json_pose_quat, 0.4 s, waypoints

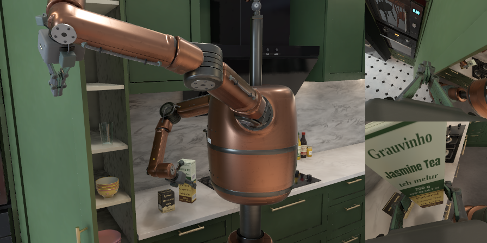R 304 -338 193, -36 -74 -57, -90 44 0, 83. L 617 520 802, 41 -58 -70, -76 -64 8, 0. Camera 236 1355 841, 5 -99 -16, -100 -4 -3
{"right": {"position": [0.304, -0.338, 0.193], "rotation": [0.392, 0.472, -0.751, 0.244], "gripper": 0.083}, "left": {"position": [0.617, 0.520, 0.802], "rotation": [0.196, 0.842, -0.377, 0.333], "gripper": 0.000}}

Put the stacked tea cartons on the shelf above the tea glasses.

{"right": {"position": [0.377, -0.278, 0.255], "rotation": [0.321, 0.639, -0.616, 0.331], "gripper": 0.079}}
